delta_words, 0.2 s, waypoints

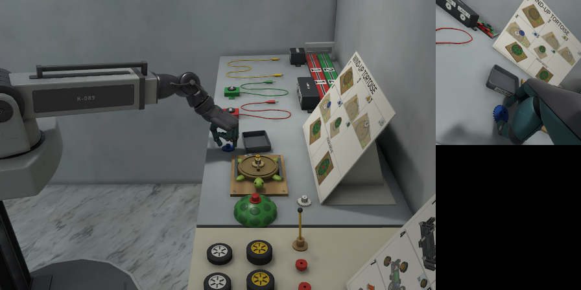R -4 719 1212, 1 100 0, 98 -1 -21, 14, tips 15 24 122, 15 71 123, 7 35 81, -9 31 75, -18 30 66. Base. Camera 744, -2 51 86, 100 5 0

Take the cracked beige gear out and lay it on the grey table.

R right 2 up 26 near 5 tipaway 0 close 1t500501500i500499500m500501503r500501502l500501502
